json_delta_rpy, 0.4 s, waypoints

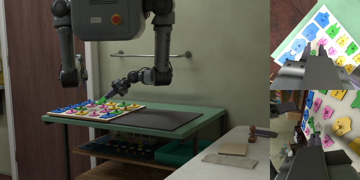R 362 145 105, 6 83 -56, 39 -54 -75, 5. L 437 330 134, 40 6 -91, 25 -97 5, 30. Base. Camera -1808 -546 503, 96 23 -16, 23 -97 -3

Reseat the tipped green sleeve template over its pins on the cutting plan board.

{"right": {"position": {"x": -4.4, "y": -8.0, "z": 26.0}, "rotation": {"roll": -7.1, "pitch": -43.2, "yaw": 18.1}, "grip": 0.00}, "left": {"position": {"x": -0.8, "y": -1.7, "z": 13.5}, "rotation": {"roll": -7.6, "pitch": 2.9, "yaw": 8.1}}, "base": {"forward": 0.1, "left": 0.1, "turn_left": 0.0}}
